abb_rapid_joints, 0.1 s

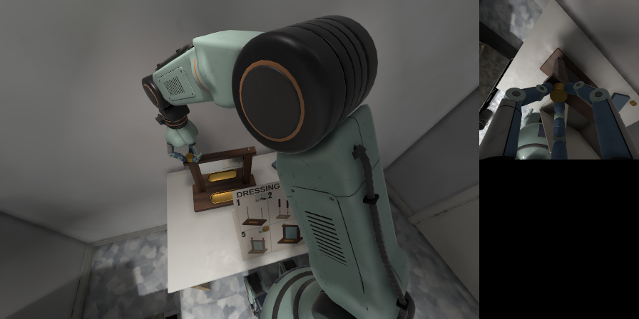R joints -27 24 88 -5 61 111, 462 236 271, 0 -1 -100, 14 -99 0, 22, tips 0 -20 146, 16 9 146, -16 10 147. Torso joints 258. Base. Camera 45 188 758, 58 -18 -80, -30 -96 0
MoveAbsJ [-27.2,23.7,88.3,-4.8,60.6,111.3], vmax, fine, tool0;
g_MoveTo 21.6;
Set_thumb [0.0,-19.7,146.2];
Set_index [15.8,8.6,146.1];
Set_middle [-15.8,9.9,146.5];
Set_torso [258.1];
Set_base [0.0,0.0,0.0];

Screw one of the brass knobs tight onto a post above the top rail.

MoveAbsJ [-27.3,23.6,88.5,-4.9,60.4,139.4], vmax, fine, tool0;
g_MoveTo 6.9;
Set_thumb [0.0,-13.0,143.4];
Set_index [7.3,5.7,142.1];
Set_middle [-8.3,0.4,142.0];
